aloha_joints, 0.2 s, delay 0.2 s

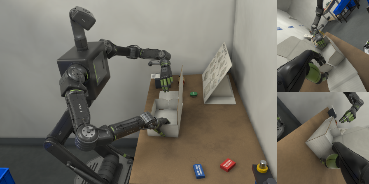R joints 45 54 -67 105 85 -41 -62, 447 -146 20, 35 8 -93, -3 100 7, 6, tips 15 49 123, 21 70 125, 4 70 125, -12 70 122, -27 71 109. L joints 37 59 -41 105 107 -61 -70, 433 189 116, 21 -24 -95, 4 97 -24, 30, tips 15 -24 124, 24 -69 126, 6 -69 125, -10 -40 66, -21 -39 59. Torso joints 387. Base. Camera 627 -1203 884, -23 85 -48, 97 20 -11
[0.653, 1.027, -0.723, 1.831, 1.861, -1.073, -1.217, 0.31, 0.015, -0.024, 0.124, 0.024, -0.069, 0.126, 0.006, -0.069, 0.125, -0.010, -0.040, 0.066, -0.021, -0.039, 0.059, 0.791, 0.947, -1.175, 1.832, 1.480, -0.714, -1.081, 0.06, 0.015, 0.049, 0.123, 0.021, 0.070, 0.125, 0.004, 0.070, 0.125, -0.012, 0.070, 0.122, -0.027, 0.071, 0.109, 0.387, 0.000, 0.000, 0.000]

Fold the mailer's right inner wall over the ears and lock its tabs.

[0.593, 1.016, -0.648, 1.494, 2.148, -1.327, -1.496, 0.32, 0.015, -0.024, 0.124, 0.024, -0.070, 0.126, 0.006, -0.070, 0.125, -0.010, -0.040, 0.065, -0.021, -0.039, 0.059, 0.782, 0.941, -1.182, 1.822, 1.470, -0.704, -1.090, 0.00, 0.017, 0.058, 0.119, 0.021, 0.068, 0.124, 0.004, 0.069, 0.124, -0.012, 0.069, 0.121, -0.027, 0.071, 0.109, 0.387, 0.000, 0.000, 0.000]
